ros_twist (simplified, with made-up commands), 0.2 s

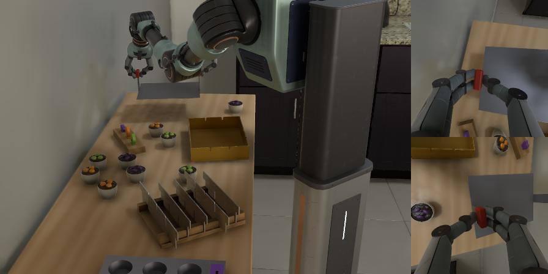R 633 -59 162, 1 38 -93, 56 77 32, 7, tips 0 -11 144, 12 13 146, -12 13 146. L 750 138 161, 43 -7 -90, -47 -87 -15, 6, tips 0 11 145, 12 -12 146, -12 -12 146. Base. Camera -919 918 756, 76 -49 -43, -55 -84 -2

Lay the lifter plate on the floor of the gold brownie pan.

right_twist: {linear: {x: 0.001, y: 0.005, z: 0.000}, angular: {x: 0.00, y: 0.00, z: 0.00}}
right_gripper: {position: 0.000}
right_thumb: {thumb_x: 0.000, thumb_y: 0.000, thumb_z: 0.000}
right_index: {index_x: 0.000, index_y: 0.000, index_z: 0.000}
right_middle: {middle_x: 0.000, middle_y: 0.000, middle_z: 0.000}
left_twist: {linear: {x: 0.002, y: 0.006, z: -0.001}, angular: {x: 0.00, y: 0.00, z: 0.00}}
left_gripper: {position: 0.000}
left_thumb: {thumb_x: 0.000, thumb_y: 0.000, thumb_z: 0.000}
left_index: {index_x: 0.000, index_y: 0.000, index_z: 0.000}
left_middle: {middle_x: 0.000, middle_y: 0.000, middle_z: 0.000}
cmd_vel: {linear: {x: -0.010, y: -0.039}, angular: {z: 0.08}}
